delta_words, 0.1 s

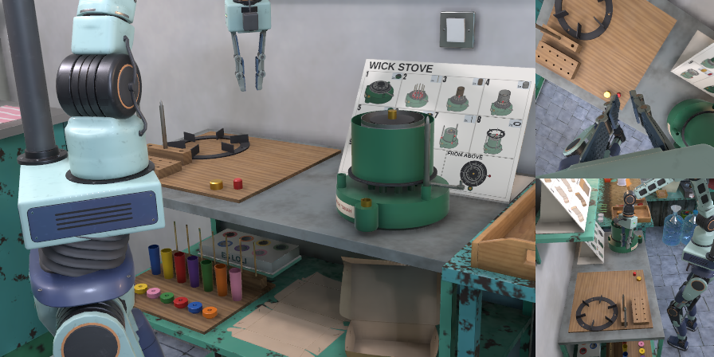R -55 293 1610, -2 99 14, 99 0 15, 25. Base. Camera 1408, -2 31 95, 100 5 0

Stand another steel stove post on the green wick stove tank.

R left 41 down 5 away 36 tipaway 1 cw 1 B500500500
